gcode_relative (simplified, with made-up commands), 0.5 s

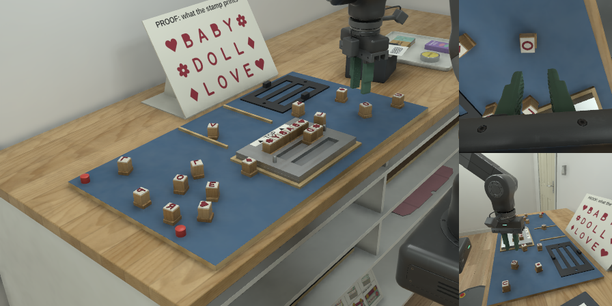R 438 -240 98, 0 1 -100, -91 42 0, 28. Camera -111 864 604, 57 -67 -48, -77 -63 -4

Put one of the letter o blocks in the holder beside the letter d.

G91 G1 X-2.0 Y-21.6 Z-2.0 A0.1 B0.1 C-2.8 S27.8
